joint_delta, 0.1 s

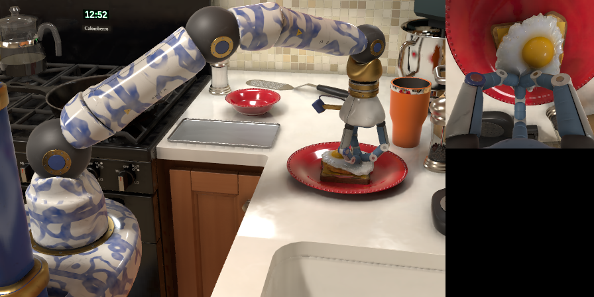R joints 62 51 19 58 -16 73 -14, 420 -481 958, 0 -1 -100, 85 -52 0, 0, tips 0 -10 133, 6 4 132, -6 4 133. Torso joints 523. Base. Camera -820 -628 1539, 86 31 -41, 33 -94 -3

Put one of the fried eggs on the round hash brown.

R500500500500500500500499t500503498i498498498m503498498 B500500500
